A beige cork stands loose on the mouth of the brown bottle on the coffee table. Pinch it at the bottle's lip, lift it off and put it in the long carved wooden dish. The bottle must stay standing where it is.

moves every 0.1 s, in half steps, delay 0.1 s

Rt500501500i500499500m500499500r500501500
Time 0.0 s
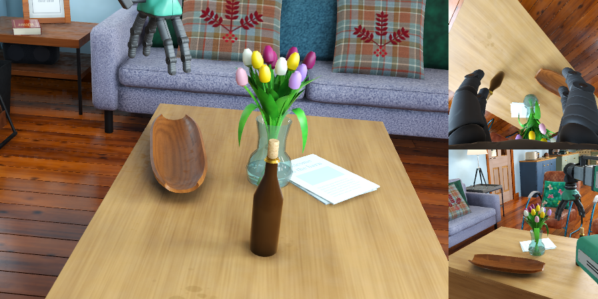C523 R467578549500600500435500576126t518426647i518574647m482574647r482426647e447517534

R513500498503502496500t500509500i500491500m500491500r500509500
R532500493506504491500t500512500i500488500m500488500r500512500
R555498487508508487500t500511500i500489500m500489500r500511500
R574496482511512482500t500507499i500490499m500490499r500510499
R584494482514512478500t500506500i500489500m500489500r500511500
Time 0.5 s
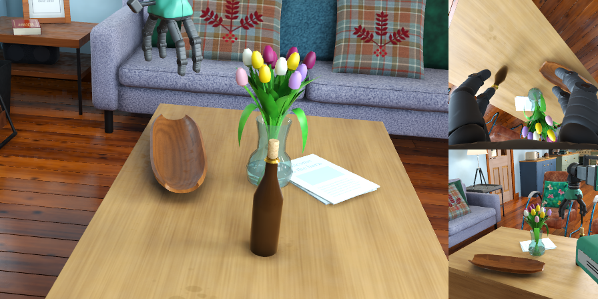C523 R476578547508600505439501579105t518439647i518561647m482561647r482439647e450517531

R585490480514512478500t500505500i500489500m500489500r500511500
R584488482514512478500t500506500i500488500m500488500r500512500
R584486482514514476500t500507500i500489500m500489500r500511500
R582482482514514476500t500508500i500489500m500489500r500511500
R580480481514512478500t500509500i500495500m500495500r500505500
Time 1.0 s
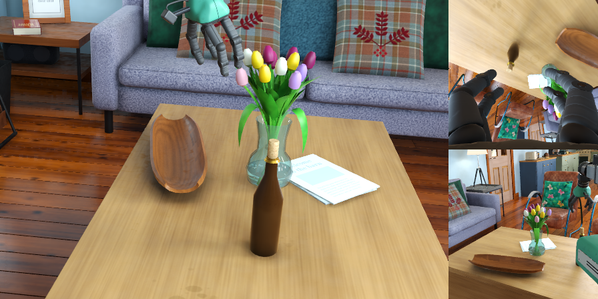C523 R500575542530594516449501586078t518449647i518543647m482543647r482457647e459517521

R574480484512510480500t500509500i500495500m500495500r500505500
R561482488509508483500t500509500
R542486491508508489500t500502500i500492499m500492499r500508499
R527490495505506493500t500513498i500476495m500476495r500524495
R515494496t500505499i500494499m500494499r500506499
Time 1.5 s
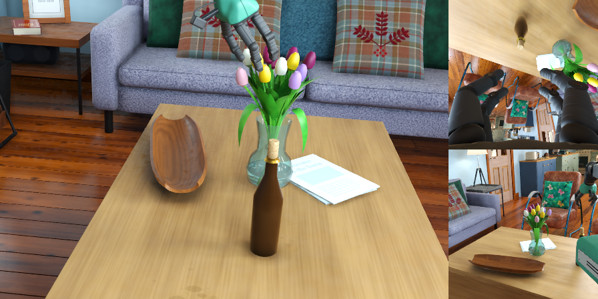C523 R517570539545587521457500590058t518460647i518534646m482534646r482466646e467517515

R506496499500500498500t500501500i500507501m500507501r500493501
Ri500514502m500514502r500486502
R498500500
hold
Rt500499500
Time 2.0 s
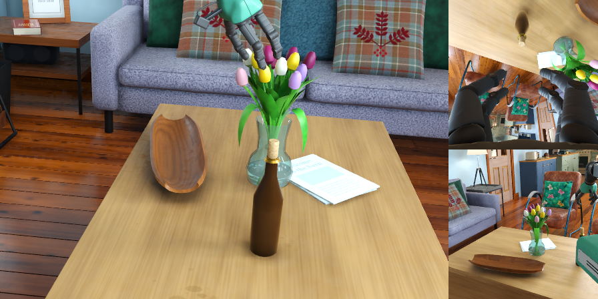C523 R518570538546586522458500591057t518464646i518536646m482536646r482464646e467517514

hold
R500508500e500508500
R500518500e500518500
R500530500e500530500
R500540500e502538500
R500548500e504544503
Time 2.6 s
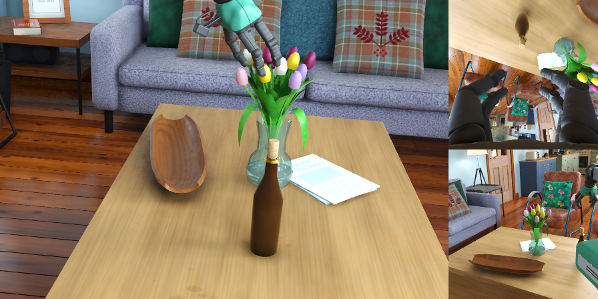C523 R518575538546586522457500591058t518463646i518537646m482537646r482463646e467520514

R500556500e508544503
R500556500e508544503
R500554500e504542503
R500552500e502544502
R500550500e500542500
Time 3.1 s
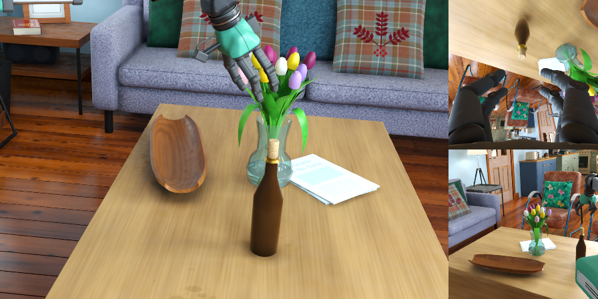C523 R518588538545587521458500591058t518463646i518537646m482537646r482463646e468533515

R500552500e502542502
R500552500e502544500
R500554500e502544502
R500550500e500544500
R500552500e502544500
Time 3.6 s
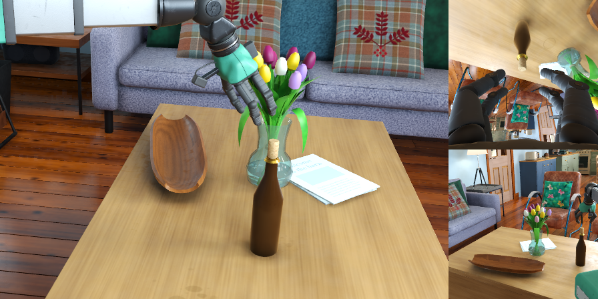C523 R518600538545587521458500591058t518463646i518537646m482537646r482463646e468545515

R500552500e502542500
R500552500e502544500
R500552500e500544500
R500546500e498544500
R500536500e494540497
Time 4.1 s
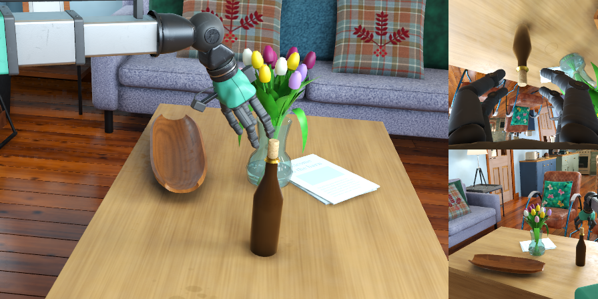C523 R518613538545587521457500591058t518463646i518537646m482537646r482463646e468558515

R500522500e496526499
hold
hold
hold
hold
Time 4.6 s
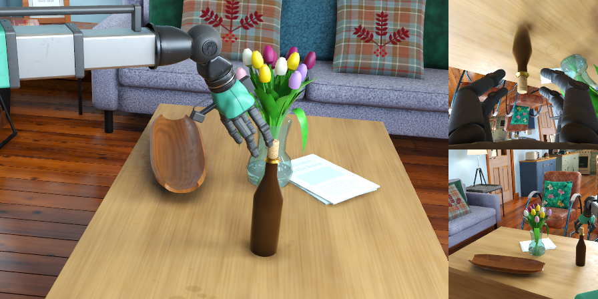C523 R518617538546586522458500591058t518463646i518537646m482537646r482463646e467564514

R517508507497500506500t500505500i500495500m500495500r500505500
R532514514494500513500
R544518518493500517500t500505500i500495500m500495500r500505500
R544516518493500517500t500505500i500495500m500495500r500505500
R538514515493500515500t500505500i500495500m500495500r500505500
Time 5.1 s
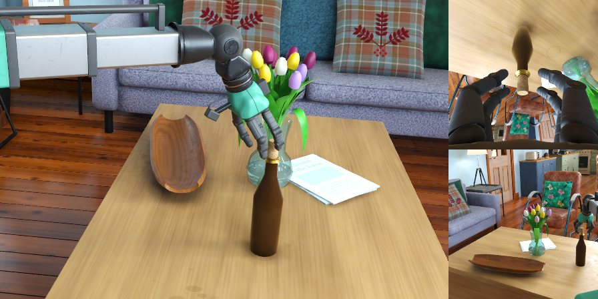C523 R525619541537591518458500591048t518468646i518532646m482532646r482468646e477564519

R527510511494500511500t500505500i500495500m500495500r500505500
R511504506t500505500i500495500m500495500r500505500
Rt500505500i500495500m500495500r500505500
Rt500505500i500496500m500496500r500504500
Rt500505500i500496500m500496500r500504500
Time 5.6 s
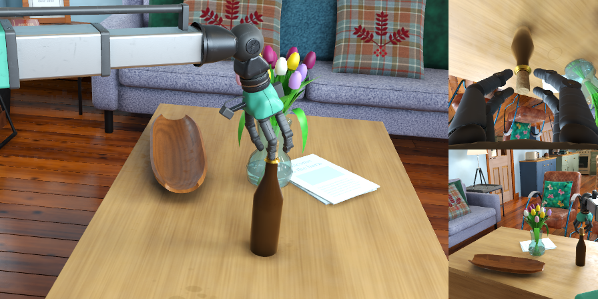C523 R530621543531594515457500591032t518477646i518525646m482525646r482475646e488564523

R502500500t500504500i500496500m500496500r500504500
Rt500504500i500496500m500496500r500504500
R500500500t500504500i500496500m500496500r500504500
Rt500504500i500496500m500496500r500504500
Rt500504500i500496500m500496500r500504500
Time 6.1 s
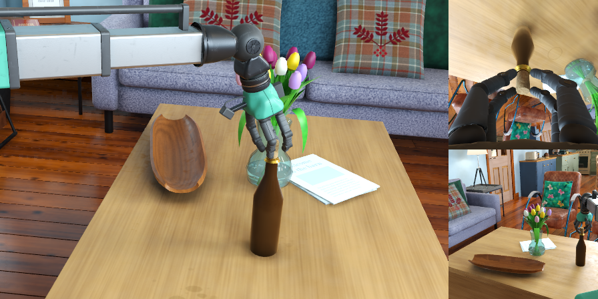C523 R530621543532594515457500591020t518483646i518519646m482519646r482481646e488564523

Rt500504500i500496500m500496500r500504500
Rt500504500i500496500m500496500r500504500
Rt500504500i500496500m500496500r500504500
Rt500504500i500496500m500496500r500504500
Rt500504500i500496500m500496500r500504500
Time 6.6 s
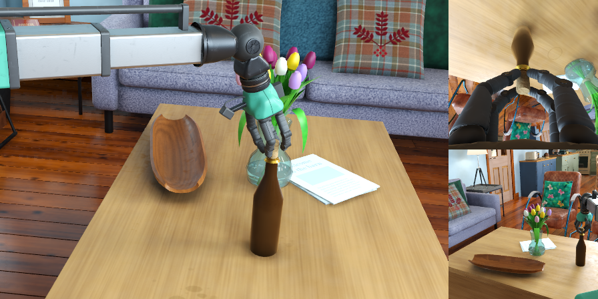C523 R530621543532594515457500591008t518490646i518513646m482513646r482487646e488564523

Rt500504500i500496500m500496500r500505500
Rt500504500i500495500m500495500r500505500
Ri500495500m500495500r500505500
Ri500495500m500495500r500505500
Rt500503499i500496499m500497499r500503499
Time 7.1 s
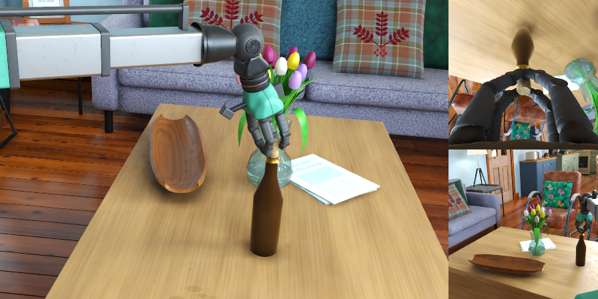C523 R530621543532594515457500591000t518494647i518508647m482508647r482493647e488564523

Rt500507497i500491496m500491496r500509496
Rt500511495i500486493m500486493r500514493
Ri500486493
hold
hold
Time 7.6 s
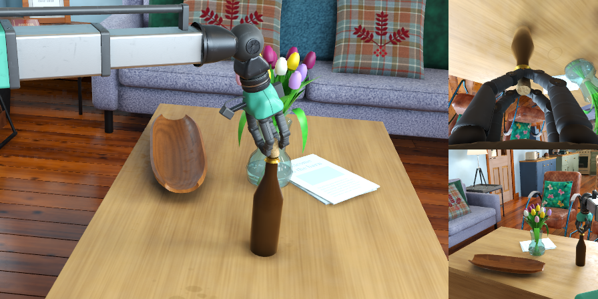C523 R530621543532594515457500591000t519496646i518507647m482506646r482495646e488564523

R498492500504500490500
R496482501509500481500
R487476514512498478500
R478478533510496479500
R465484561506492487500
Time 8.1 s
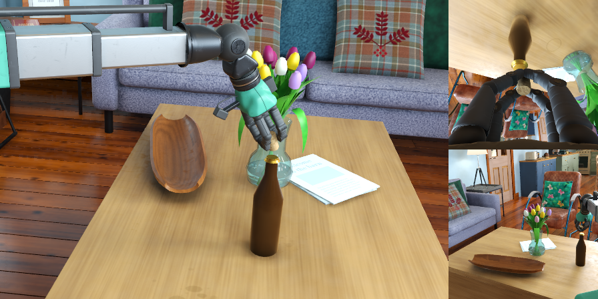C523 R528618546543588521457500590000t519496646i518507647m482506646r482495646e481564521

R455494586503488494500
R449500595500486500500
R450502593500486502500
R450502593499486504500
R450504593497486504500
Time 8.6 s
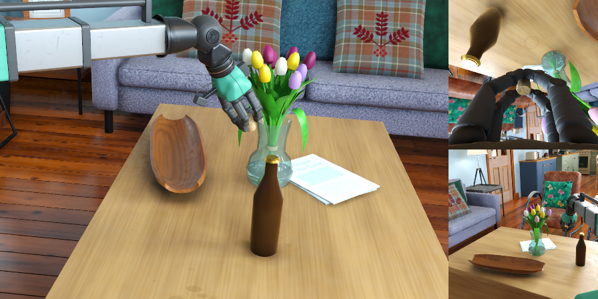C523 R516616569543586527447500585000t519496646i518507647m482506646r482495646e469564537

R450506593497486504500
R452508593497486506500
R452508593497486506500
R451506595495486505500
R450506593495486507500
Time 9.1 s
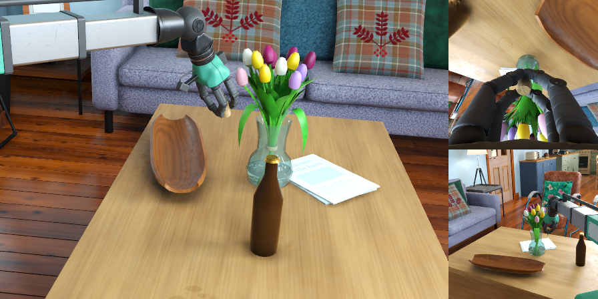C523 R502618595536588529436500577000t519496646i518507647m482506646r482495646e461564558

R452508593495486507500
R452506593495486505500
R449506595495486505500
R450504593497488506500
R452504593497488506500
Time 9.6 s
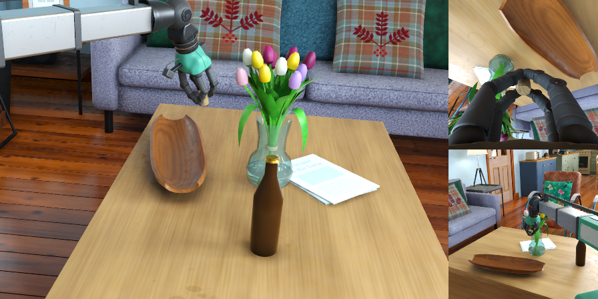C523 R488620621528592529427501568000t519496646i518507647m482506646r482495646e455564583

R452504593495486505500
R452504591495486503500
R458502578498488502500
R467502561500490502500
R479500541
